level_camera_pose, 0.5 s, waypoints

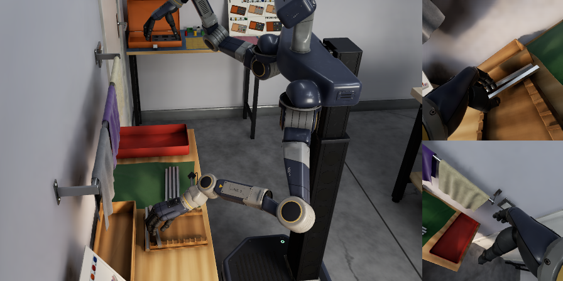R -186 565 1634, 0 100 0, -99 0 -12, 96, tips 15 -12 123, 21 106 124, 4 106 125, -13 107 122, -28 104 102. L -165 1019 1039, -33 94 -9, 91 34 24, 23, tips 15 -28 125, 21 -66 126, 4 -66 125, -13 -67 121, -27 -69 110. Base. Camera 1057, 1 54 84, 100 -1 0
R454641658500600500401500488096t500500500i500500500m500500500r500500500l500500500 L459755510467594491591534524023t500500500i500500500m500500500r500500500l500500500 B500500500

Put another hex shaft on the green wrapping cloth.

R454641659500600500401500488096 L459757510468594492591533524023i500501500 B500499500
